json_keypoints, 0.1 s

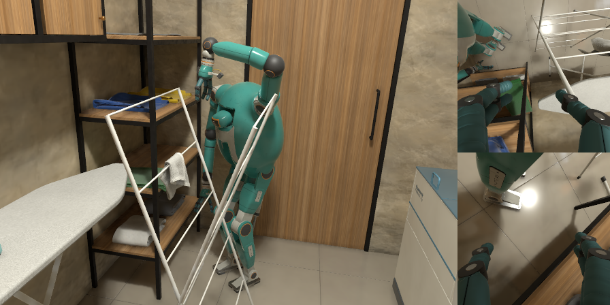R 95 -287 372, 26 29 -92, 94 17 31, 126, tips 0 -75 146, 12 74 147, -12 74 147. L 387 198 1241, 14 -9 -99, 81 58 7, 69, tips 0 44 145, 12 -42 147, -12 -43 147. Camera 1198 1684 1522, -52 -80 -31, -84 54 3
{"right": {"points": [64.3, -321.7, 482.6, 26.5, -298.8, 349.3, 163.2, -274.6, 394.8], "thumb": [0.0, -74.9, 145.6], "index": [11.5, 73.7, 146.7], "middle": [-11.5, 73.7, 146.7]}, "left": {"points": [370.1, 208.3, 1359.4, 423.4, 224.0, 1244.0, 351.0, 171.7, 1238.1], "thumb": [0.0, 44.0, 145.3], "index": [11.5, -42.3, 147.0], "middle": [-11.5, -42.7, 146.7]}}

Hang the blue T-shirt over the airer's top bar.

{"right": {"points": [64.2, -321.6, 482.5, 26.4, -298.7, 349.2, 163.1, -274.5, 394.6], "index": [11.5, 73.6, 146.8], "middle": [-11.5, 73.6, 146.8]}, "left": {"points": [371.9, 197.3, 1358.0, 425.3, 213.1, 1242.7, 352.7, 160.6, 1236.8], "thumb": [0.0, 43.7, 145.2], "index": [11.5, -42.6, 147.0], "middle": [-11.5, -43.4, 146.7]}}
